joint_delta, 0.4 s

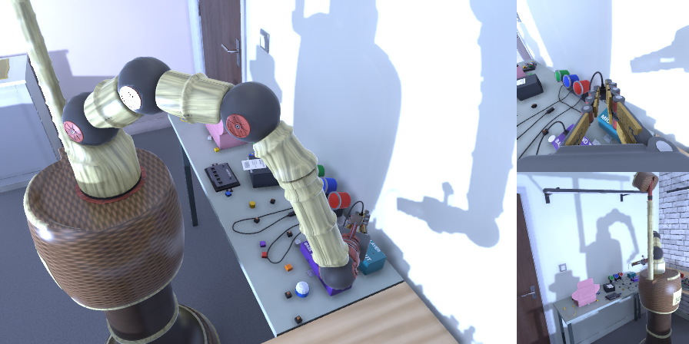R joints 55 56 24 74 84 74 26, 617 -375 206, 80 53 -29, 55 -84 0, 12. Torso joints 412. Base. Camera -27 -862 992, 40 66 -63, 86 -52 1

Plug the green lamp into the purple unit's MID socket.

R550557552500509569380489 B500500500
